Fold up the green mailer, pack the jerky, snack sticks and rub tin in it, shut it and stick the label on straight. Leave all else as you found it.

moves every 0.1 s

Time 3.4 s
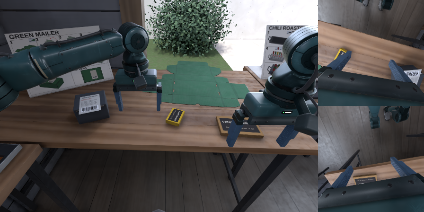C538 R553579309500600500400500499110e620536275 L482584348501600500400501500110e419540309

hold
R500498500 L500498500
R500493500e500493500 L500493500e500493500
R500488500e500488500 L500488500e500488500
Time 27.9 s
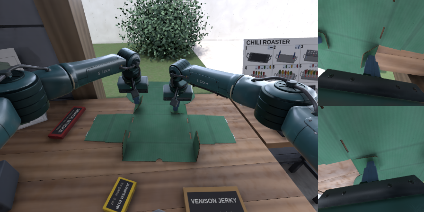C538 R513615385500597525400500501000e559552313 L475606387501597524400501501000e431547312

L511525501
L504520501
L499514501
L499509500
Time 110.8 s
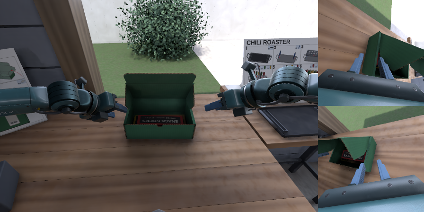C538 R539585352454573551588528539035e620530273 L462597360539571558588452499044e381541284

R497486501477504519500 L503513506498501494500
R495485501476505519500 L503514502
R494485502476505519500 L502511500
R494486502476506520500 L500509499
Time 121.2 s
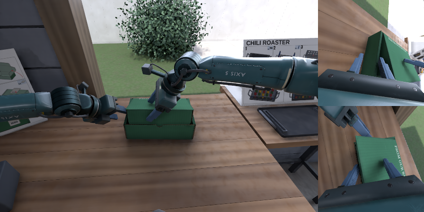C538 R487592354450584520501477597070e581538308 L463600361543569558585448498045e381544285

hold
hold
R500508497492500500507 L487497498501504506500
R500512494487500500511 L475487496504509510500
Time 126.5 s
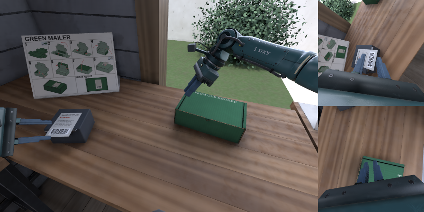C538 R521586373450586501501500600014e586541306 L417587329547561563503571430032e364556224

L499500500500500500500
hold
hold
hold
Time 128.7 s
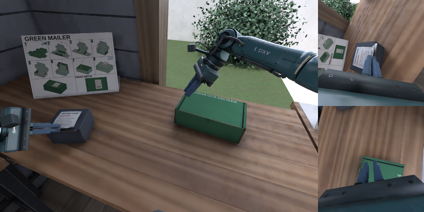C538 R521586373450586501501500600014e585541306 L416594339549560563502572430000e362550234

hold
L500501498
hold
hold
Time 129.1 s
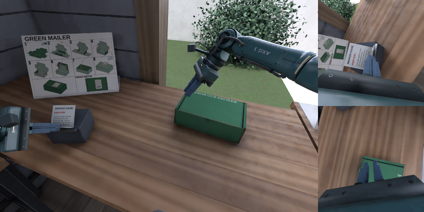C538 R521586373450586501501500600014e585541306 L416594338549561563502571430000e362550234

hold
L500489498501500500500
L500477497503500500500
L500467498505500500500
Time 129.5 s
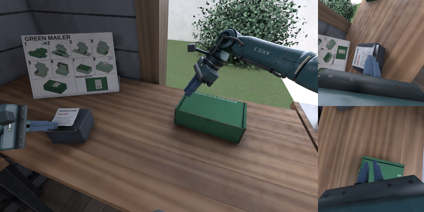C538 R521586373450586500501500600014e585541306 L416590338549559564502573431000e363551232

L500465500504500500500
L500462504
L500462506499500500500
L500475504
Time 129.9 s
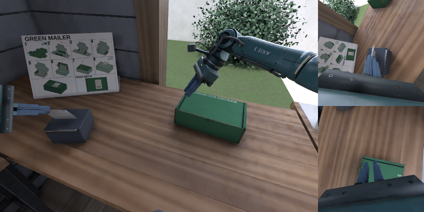C538 R521586373450586501501500600014e585541306 L416576338549557566502575434000e362550232

L500491502
hold
hold
hold
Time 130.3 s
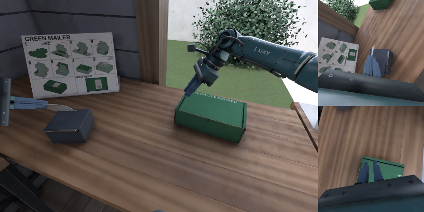C538 R521586373450586501501500600014e585541306 L416572339549558566502574433000e362550233

hold
R520500497500505500500 L522501504501502500500
R540500494500510500500 L544502508501504500500
R552500494500513500500 L555502510501506500500
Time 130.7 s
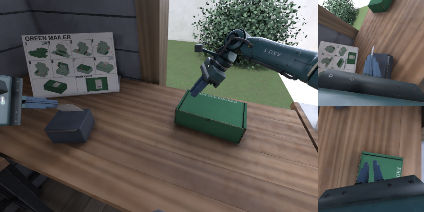C538 R529586372450587504508500600014e593541302 L425572341550557565500575434000e363547239

R551500493500512500500 L554501510502506500500
R548500493500512500500 L552501509502505499500
R549500493499512500500 L553501509502505499500e512481543
R550500493499512500500 L553502510501506500500e516479545
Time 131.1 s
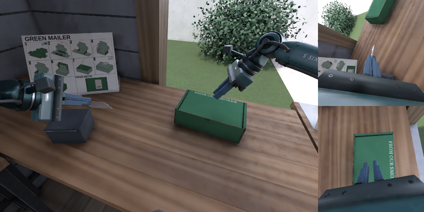C538 R550586369452587513526500597014e607542292 L448573345556556562495576436000e366539256

R549501493500512500500 L553502510501506500500
R549501493500512500500 L552501510502505499500
R546500494500512500500 L552501509502505499500
R529500496e511498485 L552501510501505500500
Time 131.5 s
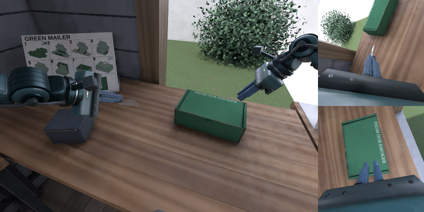C538 R571586367455586522543500590014e616542282 L470574349561554558490578438000e375533275

Re503495495 L552502510501505500500
R500500500499500500500 L552502510502505499500
L552502510502506499500e537501536
R500500500 L553501511502506500500e538498533
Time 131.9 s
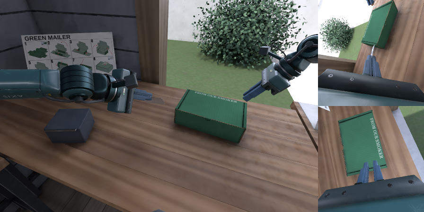C538 R573585366455587522544500590014e617541280 L493574353566553554486579440000e390532292

L552501511502505500500e540500530
L552502510501505499500e542503527
L552501510502505499500e545502524
L552501511502505500500e547501521
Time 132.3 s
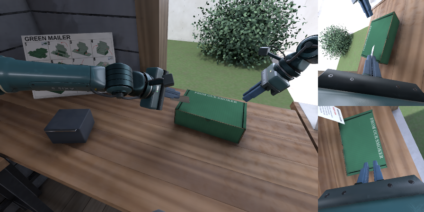C538 R573586366455587522544500590014e617541280 L516575358570551549481580443000e408532304

L552501511502505500500e546501517
L552501511502505500500
L551502511502505500500
L550504511501505500500
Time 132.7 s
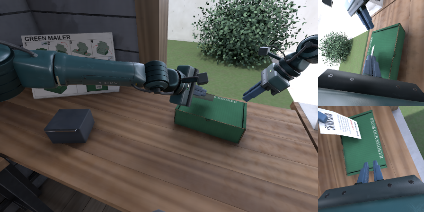C538 R573586366455587522544500590014e617541280 L539576362574550545477581447000e429533310

L545508509501505499500
L528517503501503499500e527511502
L509526498501501500500e510515502
L498527495e498518502
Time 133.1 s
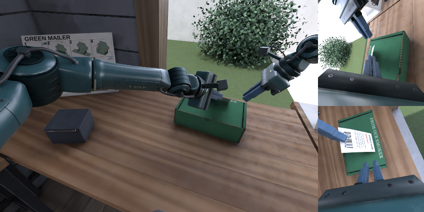C538 R573586366455587522544500590014e617541281 L551583363576550542475582448000e442537312

L496524494
L496521495
L496519495
L497511497
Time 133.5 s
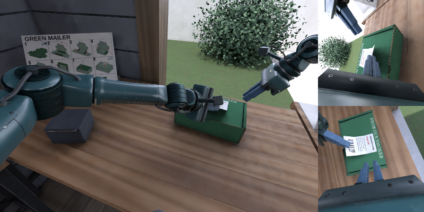C538 R573586366455587522544500590014e617541280 L550592360576550542475582449000e440546312

L499504499
hold
hold
hold
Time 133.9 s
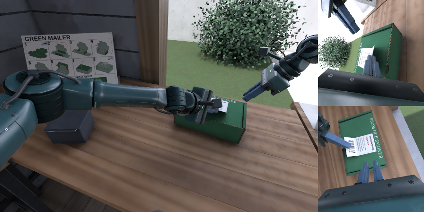C538 R573586366455587522544500590014e617541281 L550593360576550542475582449000e439547312

hold
hold
R501499500
hold
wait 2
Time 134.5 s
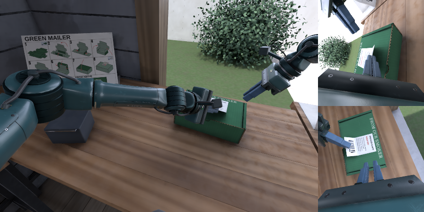C538 R573586366455587522544500590014e617541280 L550593360576550542475582449000e439547312

R484505509
R469510517
R462513521
R465513521
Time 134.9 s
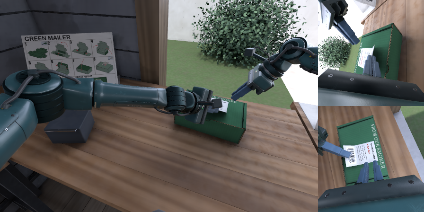C538 R563589372455587521544501590014e612542287 L550593360576550542475582449000e439547312

R473515516
R483517510
R493516505
R498514501
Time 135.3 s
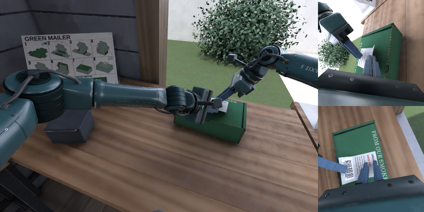C538 R555596377455587521544501590014e606545293 L550593360576550542475582449000e439547312

R500508500
hold
R500504500500500499500
hold
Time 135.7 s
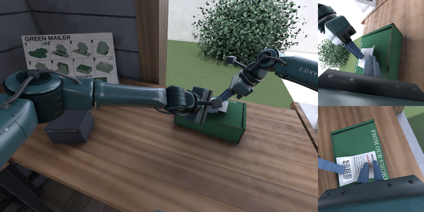C538 R555597377455586522544500590014e606545293 L550593360576550542475582449000e439547313

hold
L501497502500500500513
L502494504500500500517
L502494504
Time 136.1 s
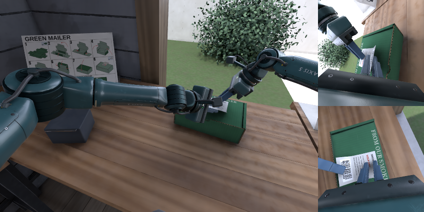C538 R555597377455586522544500590014e606545293 L550592361576549542475582449012e440545313

hold
hold
L499499498
L492491485
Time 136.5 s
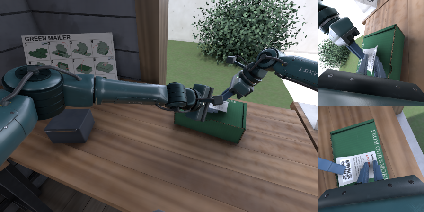C538 R555597377455586522544500590014e606545293 L550591361576549542475582449017e440545313

R500503499 L483483473499500500511
R500496499 L468483483495500502500e469475496
R499488497500500500510 L457488500490500505519e471461493
R492487485 L451490510488500506500e470468491
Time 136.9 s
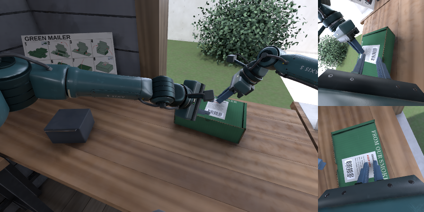C538 R554595376455587522544500590016e606544293 L538585355574555538472577443037e428537311

R484494471500500500513 L451490510488500506512
R484502469 L450490510488500506500
R488507476 L450491509488500506513
R494511487 L450492509487501506500
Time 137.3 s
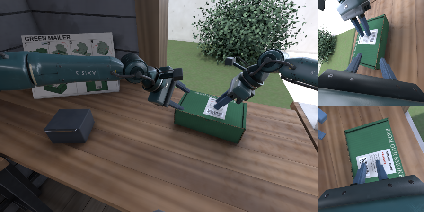C538 R549594365455587523544500590029e612543287 L517581359569567528466564431058e414534307

R498512496 L452492510488501506500
R500509500 L468494507492500504500
hold
hold
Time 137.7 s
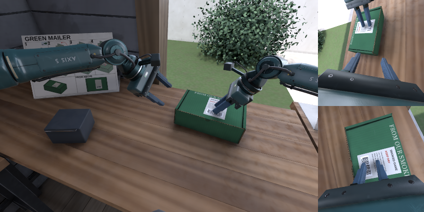C538 R548597364455586523545500590029e613544286 L504578361566573519463554424060e408536305

hold
hold
hold
R500488499499500500503
R503474496499500500511
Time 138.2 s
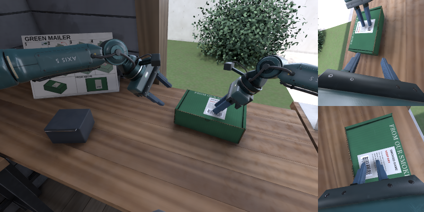C538 R548596364455587522545500590031e613544286 L504578361565573519463553424060e408536305

R513470486
R523479474500500500508
R529484469
R529485469500500500509
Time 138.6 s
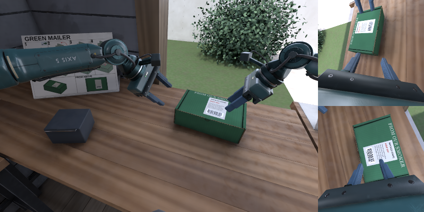C538 R557586355455587523545500589047e620541276 L504578361565573519463553424060e408536305

R529485468
R529484468499500500509
R529484468
R527486471
